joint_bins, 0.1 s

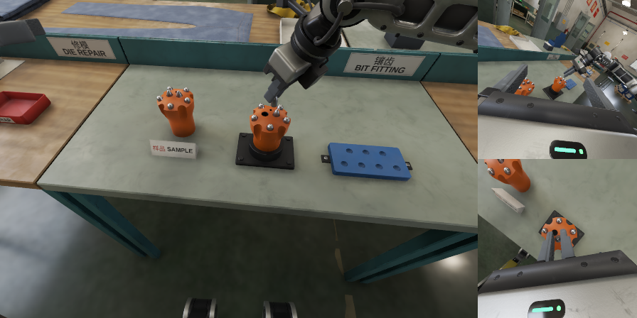R joints 95 35 -90 103 -96 69 24, 491 -54 184, 30 30 -91, 71 -70 0, 13. L joints 15 36 34 116 -73 82 -17, 411 294 329, 57 -82 -7, -78 -56 27, 110. Torso joints 405. Base. Camera 115 3 450, 61 2 -79, 4 -100 0

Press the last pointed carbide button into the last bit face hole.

126 127 126 128 125 126 130 24 128 128 128 128 128 128 128 255 128 128 128 128
